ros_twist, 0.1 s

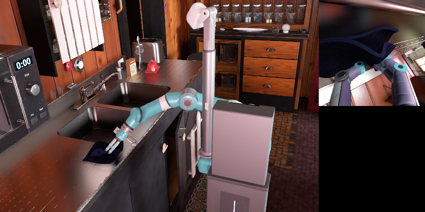R -197 616 950, -55 52 -66, -83 -39 39, 3, tips 0 -9 120, 10 9 122, -10 9 122. Camera -1278 -195 1839, 81 38 -45, 40 -91 -7

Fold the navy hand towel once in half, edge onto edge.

twist: {linear: {x: -0.006, y: 0.032, z: 0.009}, angular: {x: 0.00, y: 0.00, z: 0.00}}
gripper: {position: 0.000}
thumb: {thumb_x: 0.000, thumb_y: 0.000, thumb_z: 0.000}
index: {index_x: 0.000, index_y: 0.000, index_z: 0.000}
middle: {middle_x: 0.000, middle_y: 0.000, middle_z: 0.000}
